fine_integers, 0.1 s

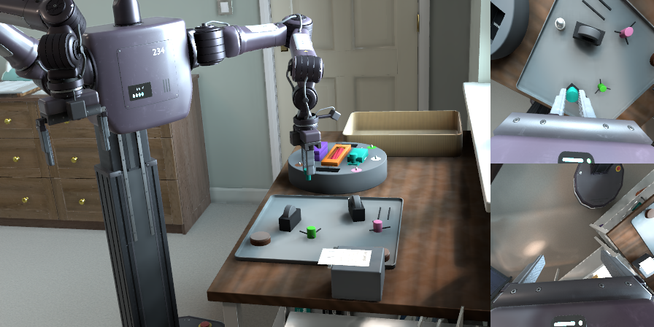R 399 -315 400, 0 0 -100, 0 100 0, 110. L 340 351 159, 0 -1 -100, 92 -40 1, 23. Base. Camera 1628 -737 778, -78 53 -33, 58 81 -9
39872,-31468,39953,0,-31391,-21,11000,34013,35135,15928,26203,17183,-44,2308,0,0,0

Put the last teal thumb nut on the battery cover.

39875,-31469,39957,-1,-31393,-19,11000,32058,39617,15899,24731,19327,-45,0,-3,-3,-2
